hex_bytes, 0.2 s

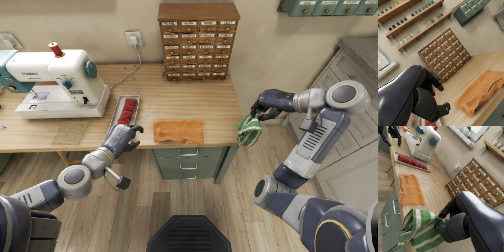R 232 454 356, -16 98 14, -74 -21 63, 0, tips 15 39 123, 17 54 124, 7 45 62, -10 43 56, -22 42 51. L -179 514 311, 22 81 54, -31 59 -75, 16, tips 15 -25 124, 15 -68 125, 7 -43 74, -10 -40 66, -21 -39 60. Base. Head 0 55. Camera 904, 0 82 57, 100 0 0

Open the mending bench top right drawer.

7F97FC7FA800800800FFF8008008008008008008008008008008008008008008008047FD803800800800D658008008008008008008008008008008008008008008005D0684802800800
